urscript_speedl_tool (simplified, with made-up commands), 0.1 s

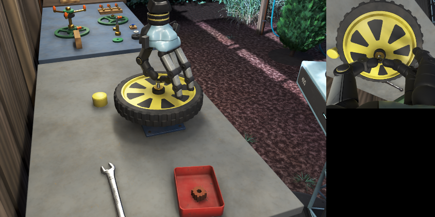R -14 412 797, 0 100 0, 79 0 -61, 9, tips 0 -18 158, 30 94 176, 0 14 160, -30 95 176. Camera 563, 0 54 84, 100 0 0

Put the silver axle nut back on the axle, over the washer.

speedl(in_tool([0.002, -0.014, 0.031, 0.00, 0.00, 0.00]), a=5)
rq_move(255)
set_thumb([0.000, 0.000, 0.000])
set_index([0.000, 0.000, 0.000])
set_middle([0.000, 0.000, 0.000])
set_ring([0.000, 0.000, 0.000])
